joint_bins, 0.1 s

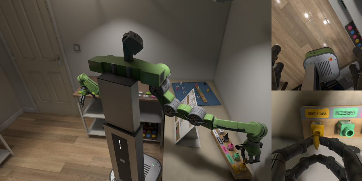R joints 94 35 43 28 142 121 14, 48 -801 135, 4 -13 -99, 86 51 -3, 6, tips 18 -12 145, 18 11 146, -18 6 143, -18 -4 143. L joints 91 -36 88 64 68 -157 140, 76 543 122, 0 0 -100, 96 -30 0, 126, tips 18 74 147, 18 -74 147, -18 -74 147, -18 74 147. Torso joints 674. Base. Camera -809 -566 1061, 72 45 -54, 50 -86 -5

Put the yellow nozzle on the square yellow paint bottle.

128 127 128 128 128 128 128 0 128 128 128 128 128 128 128 128 128 128 128 128 128 128 128 128 128 128 128 255 128 128 128 128 128 128 128 128 128 128 128 128 128 128 128 128
